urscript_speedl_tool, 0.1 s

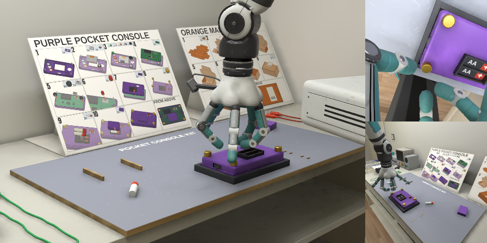R 113 339 1127, 0 100 0, 98 0 18, 31, tips 0 -32 135, 113 -37 129, 11 15 133, -11 16 133, -111 -36 131. Base. Camera 424, 1 25 97, 100 -2 0

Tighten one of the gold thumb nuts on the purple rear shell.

speedl(in_tool([0.000, 0.000, 0.000, 0.11, 0.02, -1.91]), a=5)
rq_move(211)
set_thumb([0.000, 0.018, 0.000])
set_index([0.000, 0.000, 0.000])
set_middle([0.000, 0.000, 0.000])
set_ring([0.000, 0.000, 0.000])
set_little([0.000, 0.000, 0.000])
set_base([0.000, 0.000, 0.00])
